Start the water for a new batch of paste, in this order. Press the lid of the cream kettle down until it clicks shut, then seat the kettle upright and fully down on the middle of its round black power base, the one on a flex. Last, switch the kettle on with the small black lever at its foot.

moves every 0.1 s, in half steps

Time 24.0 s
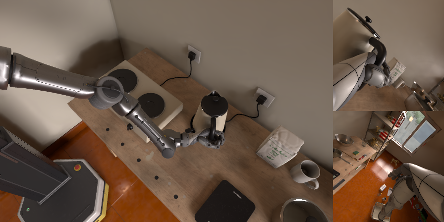C559 R443576206500600500572500431104t509490633i525612635m507613635r489613631e345542190 L555711330579512439438517423000t523437603i525438616m506456569r489458564e442650359

L497498500502500501500i499507444m500501500
hold
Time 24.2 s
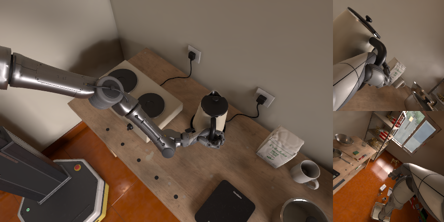C559 R443576206500600500572500431104t509490633i525612635m507613635r489613631e345542190 L555711330579512439438517423000t523437603i524438616m506456569r489458564e442650359

Lm500500499r499494496
Lm500500499
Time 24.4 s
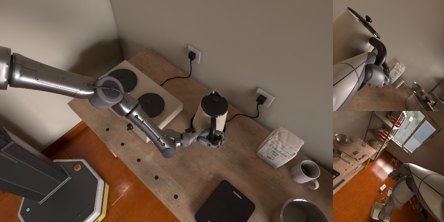C559 R443576206500600500572500431104t509490633i525612635m507613635r489613631e345542190 L555711330579512439438517423000t523437603i524438616m506456569r489458564e442650358

Li499510461r501501500
L496498499t499502507i499514469m500501502r501501500
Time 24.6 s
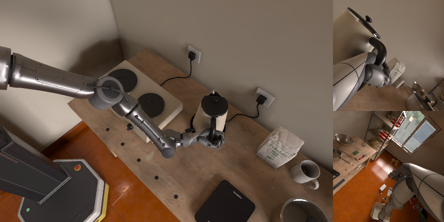C559 R443576206500600500572500431104t509490633i525612635m507613635r489613631e345542190 L555712330579512439438517423000t524437603i524438616m506457569r489460565e442650358

Lt496515518i499511489m500503515r501504507
Lt490545529i501495515m500483548r499499532
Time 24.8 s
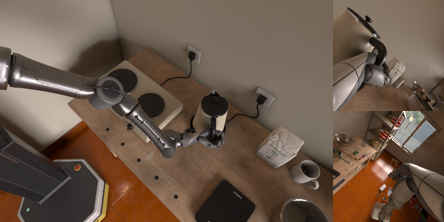C559 R443576206500600500572500431104t509490633i525612635m507613635r489613631e345542190 L555712330579512439438518423000t523436604i524437617m506459574r490461567e442650358

Lt486569529i503459521m500453561r496464562
Lt487569522i504447510m501433545r498433557
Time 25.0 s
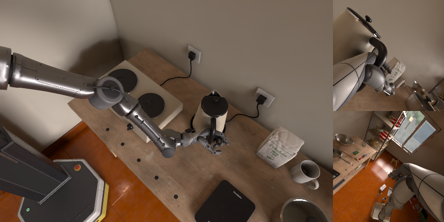C559 R443576206500600500572500431104t509490633i525612635m507613635r489613631e345542190 L555712330578513439438518424049t513485634i527410639m506429628r488446618e442650358

Lt493545500i502460499m501447517r500436530
Lt497518497i498484494m500472501
